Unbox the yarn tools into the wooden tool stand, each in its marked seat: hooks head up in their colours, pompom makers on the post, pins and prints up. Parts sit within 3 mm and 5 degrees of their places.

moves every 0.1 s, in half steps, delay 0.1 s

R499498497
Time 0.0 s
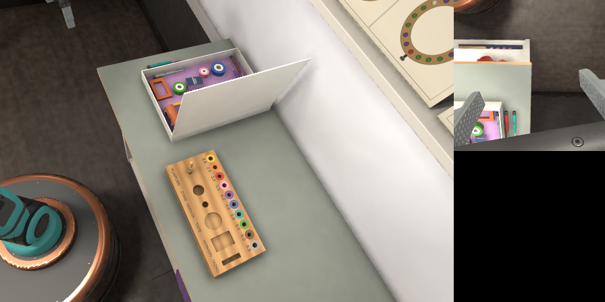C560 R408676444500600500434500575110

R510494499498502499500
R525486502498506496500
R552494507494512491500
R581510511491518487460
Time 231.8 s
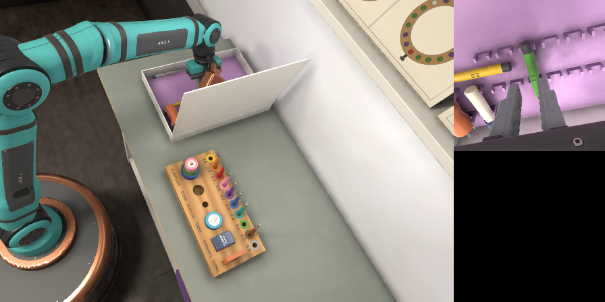C560 R520728429512597477589500546020

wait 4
R499498497
hold
hold
hold
R502512497
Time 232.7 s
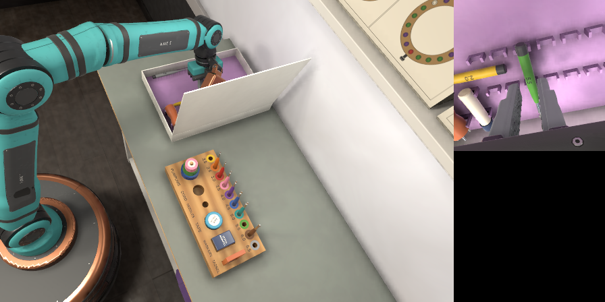C560 R521729429512597477589500546020

R502526497
R502536497
R499534497
R498524499
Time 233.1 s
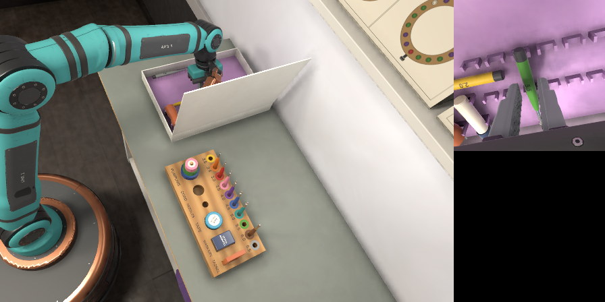C560 R521733429512597477589500546020

R498516499
hold
hold
hold
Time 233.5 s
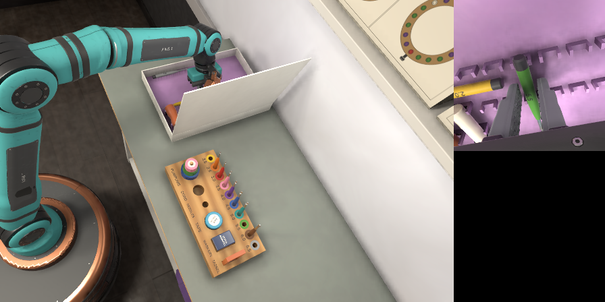C560 R521736429512597477589500546020

R498498499502500501496
hold
R499498497500500500496
hold
R498498499500500500497
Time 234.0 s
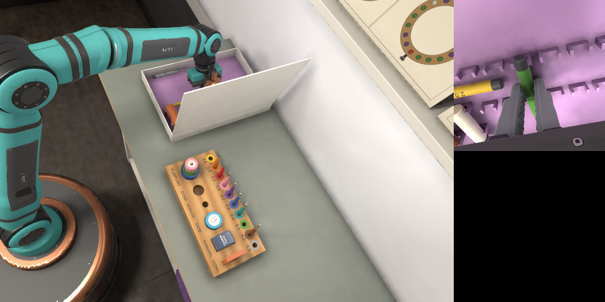C560 R521737429512597477589500546012

hold
R498486499500500500497
R498468499500500500497
R482448498499498497497
R454438497496496495500
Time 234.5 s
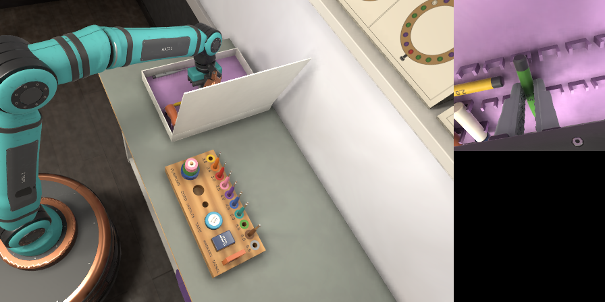C560 R521735429512597477589500546012

R423442492495492492500
R396454482495490492500
R382470471494488494500
R376482457496486495500
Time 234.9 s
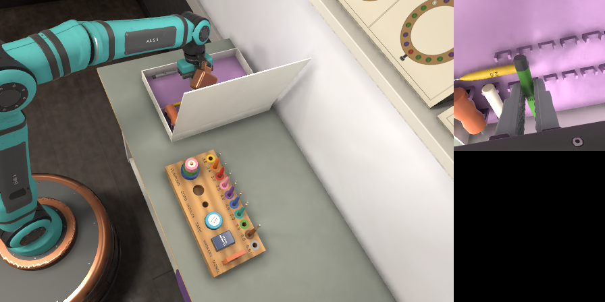C560 R510726427516596476587498549012

R376492449498488499500
R378498438499488502500
R384504429501490503500
R388512423501490506500
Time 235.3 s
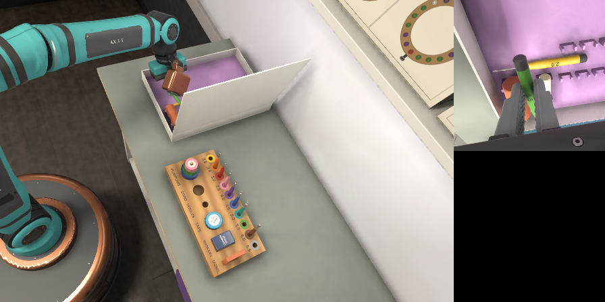C560 R490724419520595475583497555012

R396522418503492507500
R404532416505492508500
R418544423505496508500
R439554436503498507500
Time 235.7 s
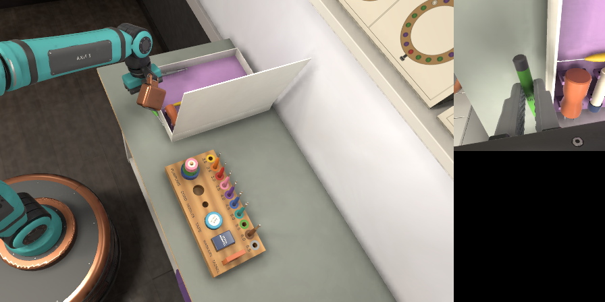C560 R472728406519596478580498560012

R461556457
R479552477501500503500
R492538490
hold
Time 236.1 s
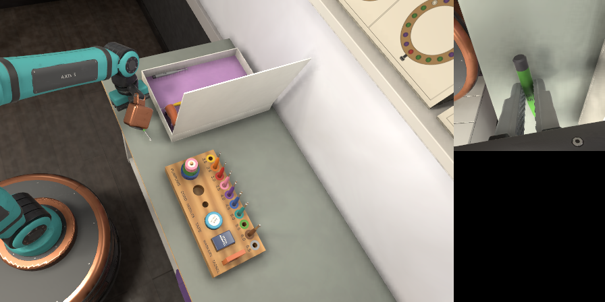C560 R464737397516596479580500561012

hold
R498500499
hold
hold
R498498499500500500508
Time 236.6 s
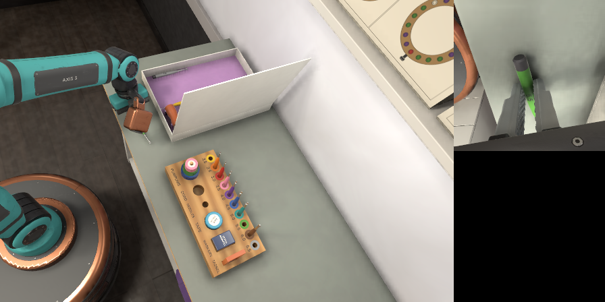C560 R464740397516597479580500561012

hold
hold
hold
R499498497507500504500
R500498496518500513500
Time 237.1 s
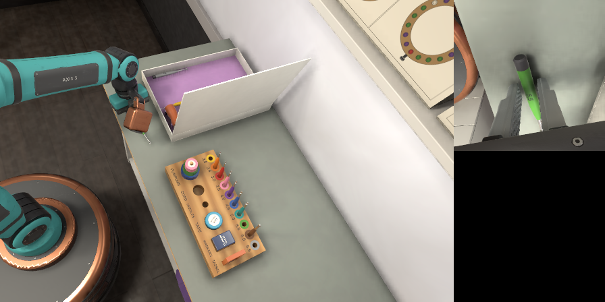C560 R464740397516597479580500561020

R503500492529500521500
R504500493535500524500
R504498493536500525500
R503496495536500525500
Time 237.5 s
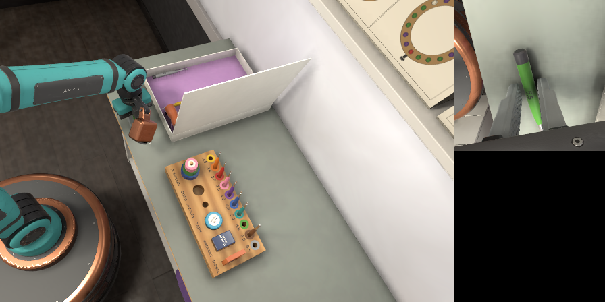C560 R464740396504600495580500561020

R503494495535502527500
R503494495535502527500
R502494497535500527500
R498494499536500525500
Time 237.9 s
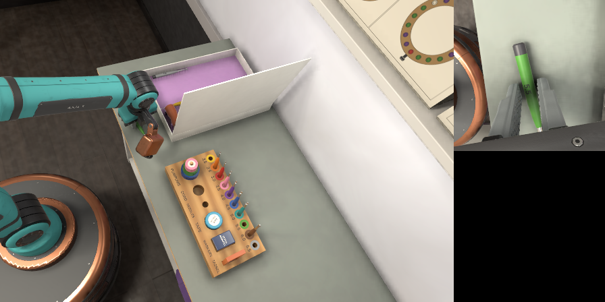C560 R465740396488598515580500560020

R496494502536500525500
R496496502536500525500
R497498501529500521500
R500498500518500513500
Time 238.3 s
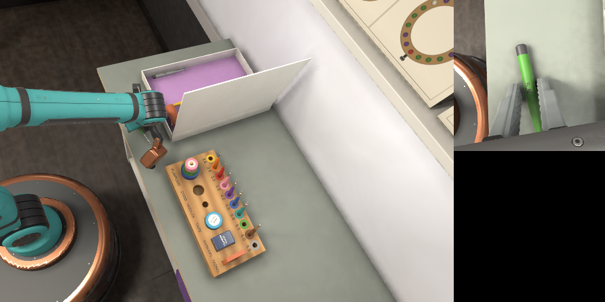C560 R465739396473590535580500560020

R498496499508500505500
hold
R497498501
hold
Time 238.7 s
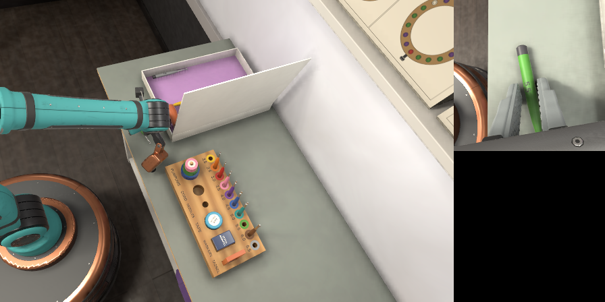C560 R465739396470586540580500560020

R500500500500500500496
hold
R498498499500500500496
hold
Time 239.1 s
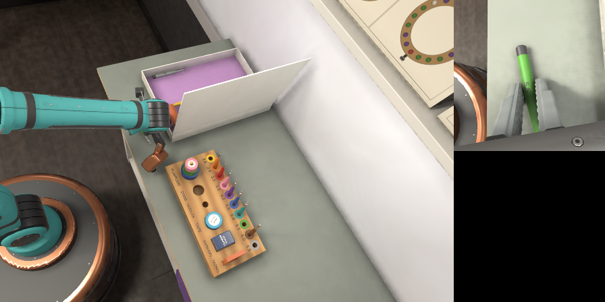C560 R465739396470586540580500560012

R498498499500500500497
hold
R500498500500500500497
R498498499500500500497
R498498499500500500497
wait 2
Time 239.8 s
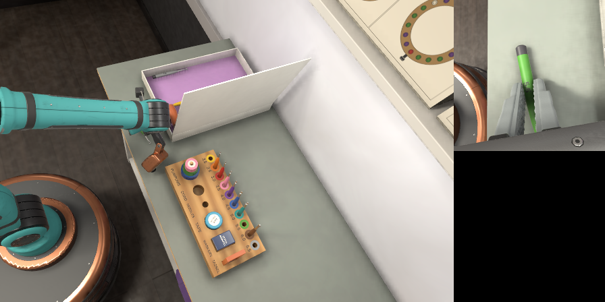C560 R465739396470586540580500560012

R498478499
R499458497500498496500
R507442485501494487500
R517438468504488474500
R530442445505482465500
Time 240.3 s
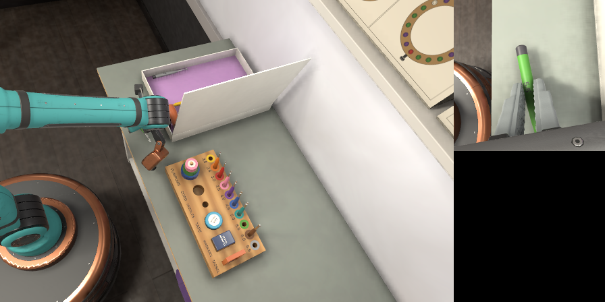C560 R465734395471587540579498561012

R540448428504480460500
R549454415502478459500
R555458409500478458500
R561462403500478458500
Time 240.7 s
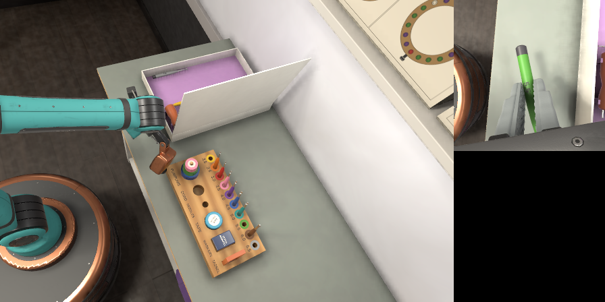C560 R471725385486590540569480569012

R563466400499478457500
R565468397498478458500
R568472396496478457500
R571472398496478457500
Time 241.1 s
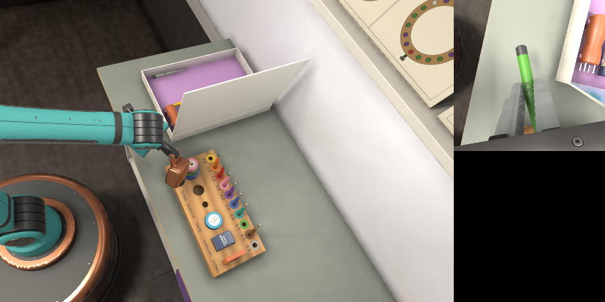C560 R482719369502592540553465577012

R573476399494478456500
R575478399493478458500
R579478401492478457500
R579480403492478457500
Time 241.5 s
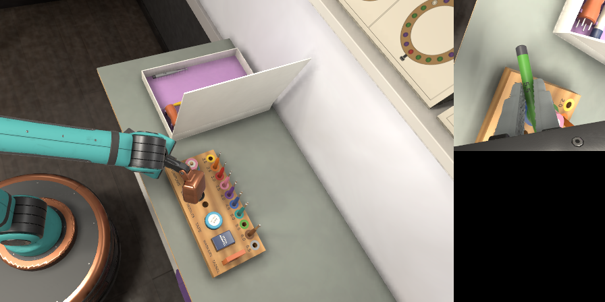C560 R495715352519590540532456584012

R580482406492478457500
R581486409491478459500
R583486413489480458500
R585488417487480457500
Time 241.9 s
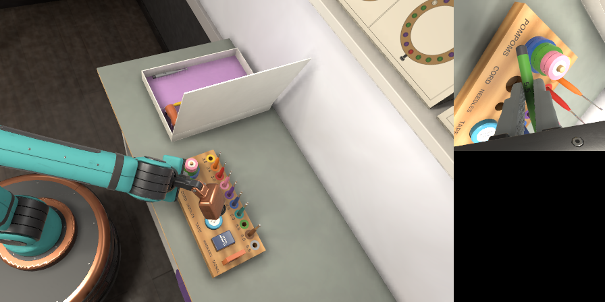C560 R508712336535585540509454589012

R585490421486480458500
R586492427486480458500
R586494434486482458500
R585496440486482458500
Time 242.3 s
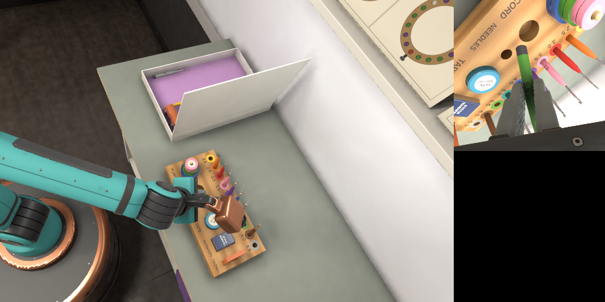C560 R523710323550577540488461591012

R585498447484482457500
R584502456483482459500
R583506465482484458500
R579510476482484461500
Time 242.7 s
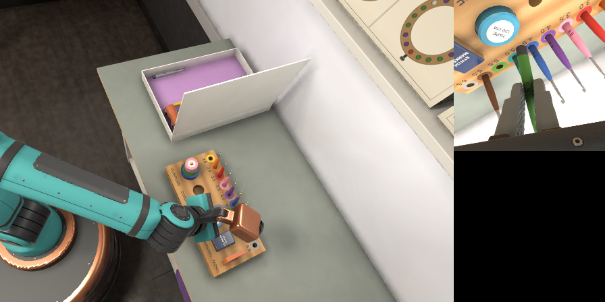C560 R538710314563567540469474592012

R574514487482486461500
R561520496485488464500
R547524504486490470500
R529528506489494479500
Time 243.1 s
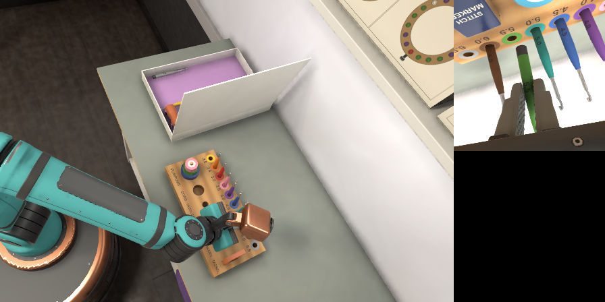C560 R551713312573555540457492590012

R517528506
R507522504
hold
R497500501501500498500
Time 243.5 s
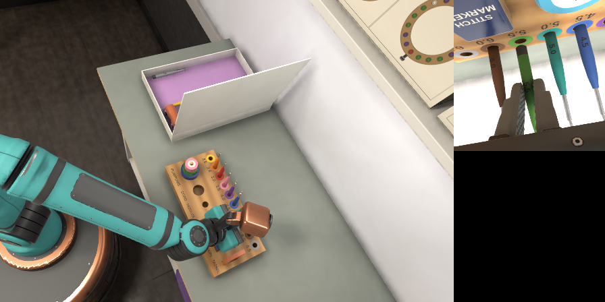C560 R556718312577550539454500589012

hold
hold
hold
R497498501
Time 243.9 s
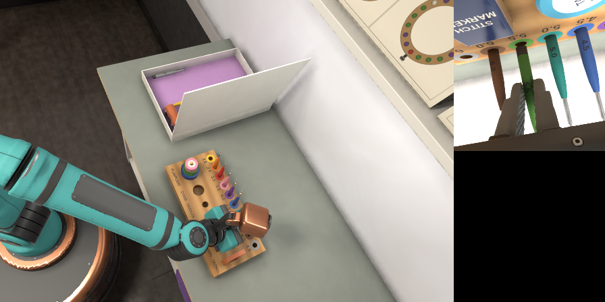C560 R556718313577550540454500589012

R497500501
R497504501
R497506501
R497508501
R497510501
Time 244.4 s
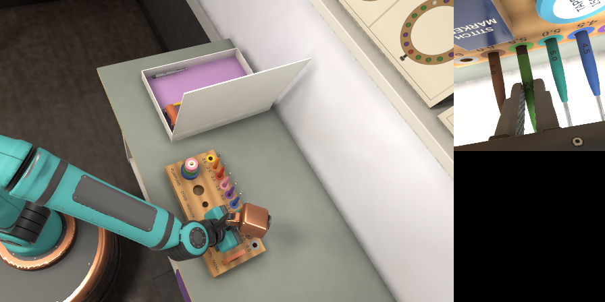C560 R556720313577550540454500589012

R497510501
R497510501
R497510501
R498510499
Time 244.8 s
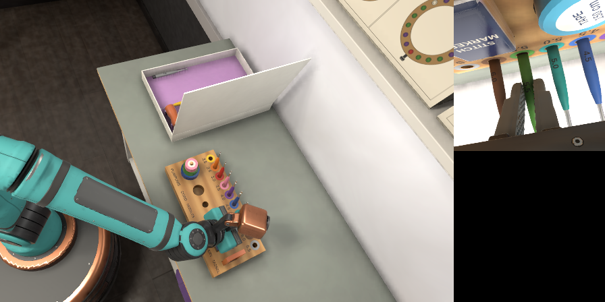C560 R555722313577550540454500589012

R498510499
R498510499
R497510501
R497510501
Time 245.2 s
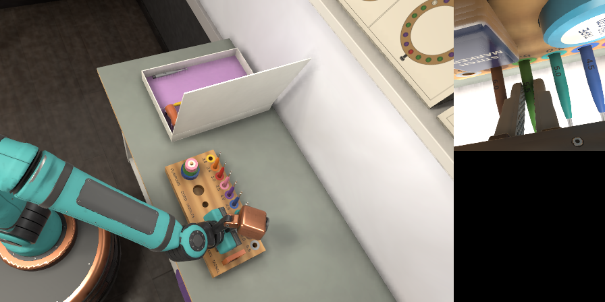C560 R556724313577550540454500589012

R497510501
R497510501
R497508501
hold
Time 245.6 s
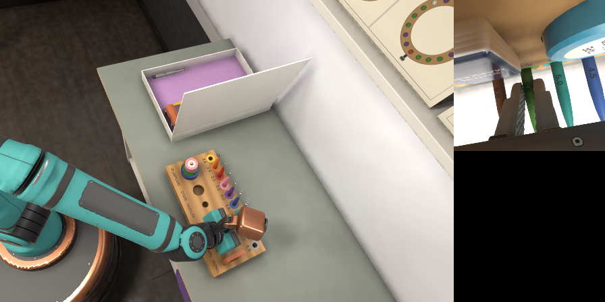C560 R556726313577550540454500589012

hold
hold
R497498501500500500500
hold
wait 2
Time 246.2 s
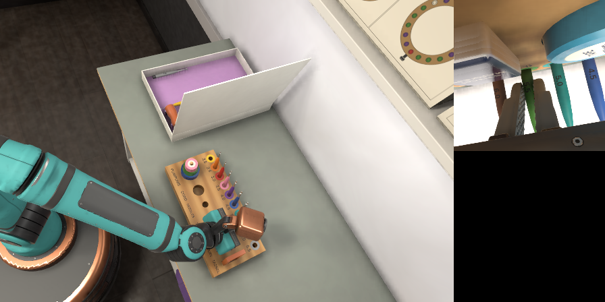C560 R555726313578549540454500589012

R497496501500500500500
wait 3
R498496499500500500508
hold
hold
R497498501
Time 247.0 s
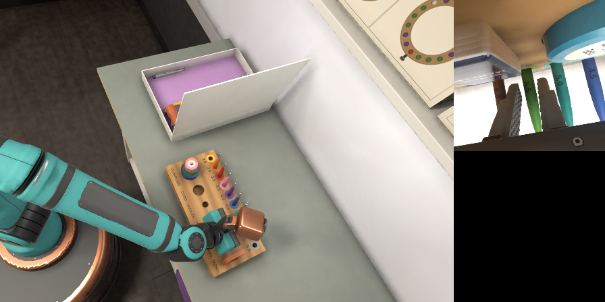C560 R555726313577549540454500589020

R494496499
R481490493499500502500
R460480484
R432470481489496503500
R405466483477490502500
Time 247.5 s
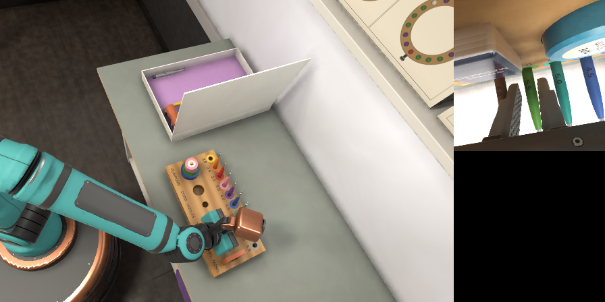C560 R553725311577550540454500589020

R383470495467486503500
R372474509464484505500
R367480528461482506500
R368482540460480508500
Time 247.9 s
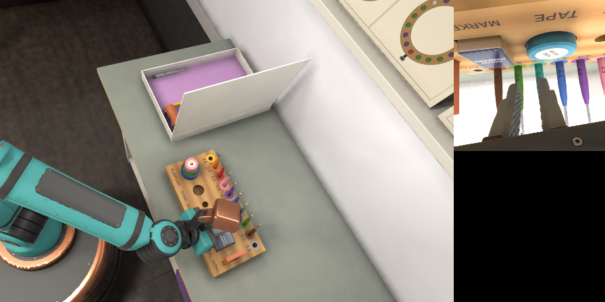C560 R535720310574557536448513585020

R372486554457478508500
R378486563459478509504
R385488570459476509500
R396486576460476511500
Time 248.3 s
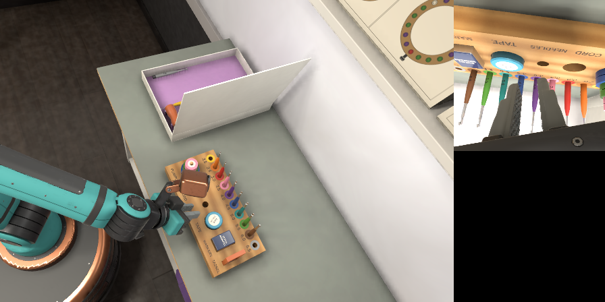C560 R514718318567568530438530573023

R404488581462474512500
R414486588462474512500
R425488590464472513500
R435488592465472514500
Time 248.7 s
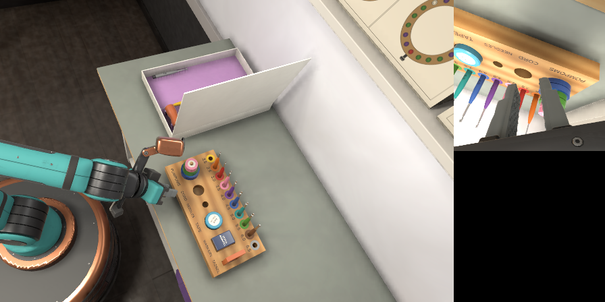C560 R497716331560577521427541554024

R445490595465472514500
R453490601467472515500
R460492605467470515500
R471492607468470518500
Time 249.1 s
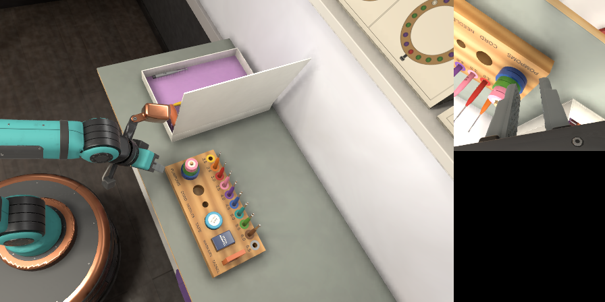C560 R487715347551585513417545532024

R481494609469470519500
R490496610468468520500
R501500612470468521500
R510502612472468522500
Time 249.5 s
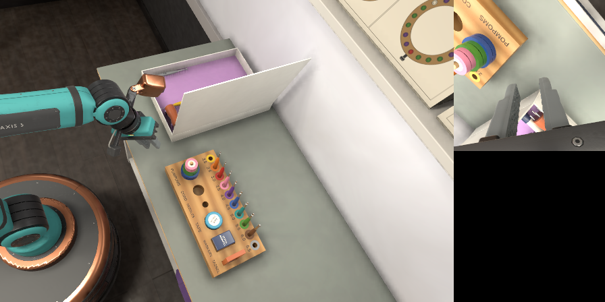C560 R483714365542591503409541509024

R523506611472468522500
R531510609472468525500
R544516608472468525500
R553522604474468526500
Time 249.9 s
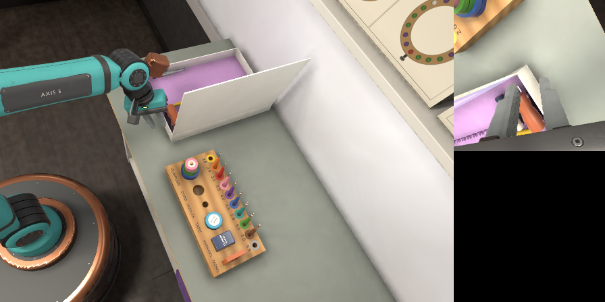C560 R485714383531595493406529485024

R564532597477470526500
R570540589478470524500
R569548571482474522500
R559550556485480517500
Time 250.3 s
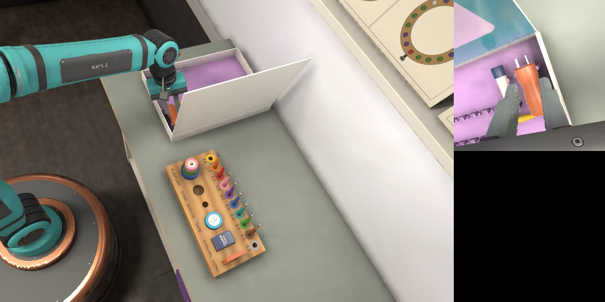C560 R495719400519597483407512465024

R545546538490486512500
R532538525495490508500
R517524511
R507510504
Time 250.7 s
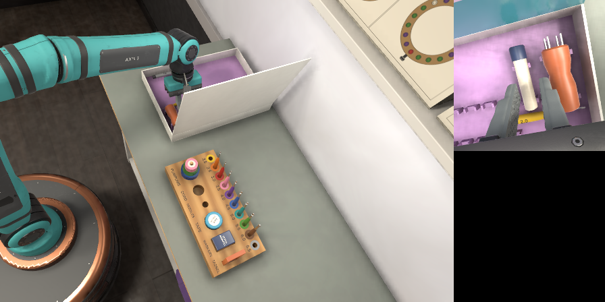C560 R504727409512597477411501455024

hold
hold
R500512500498500499500
R500526500497500498500
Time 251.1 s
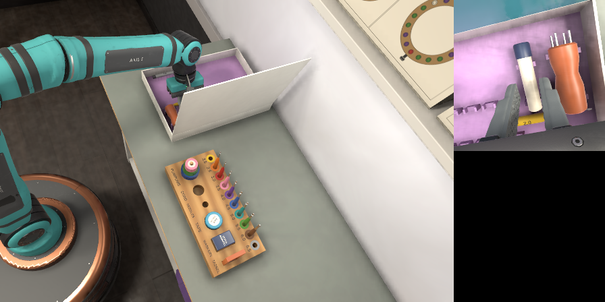C560 R505729409512597477411500454024

R500536500
R498534499497500498500
R499526497
R498516499
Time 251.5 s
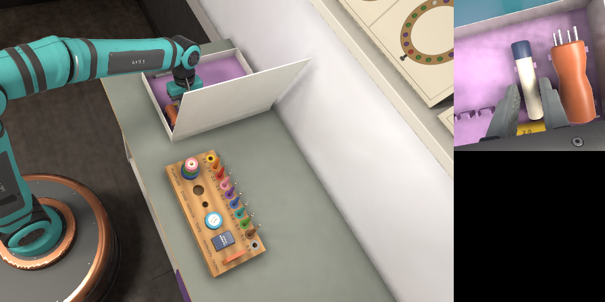C560 R505735409513596475411500454024

hold
hold
hold
R499498497500500500494
hold
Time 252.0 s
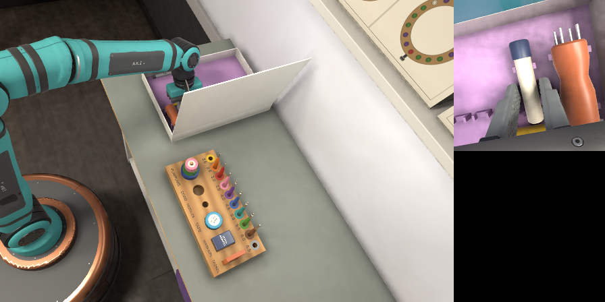C560 R505736409513596475411500454024

hold
R500498500500500500494
hold
hold
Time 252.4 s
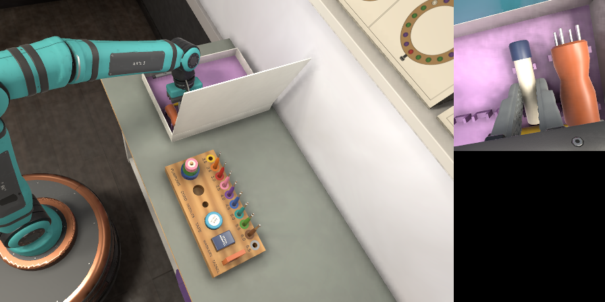C560 R505736409513596475411500454017

R498488499
R498470499502500501494
R492446495503498499500
R482426484503496495500
R460422470504492490500
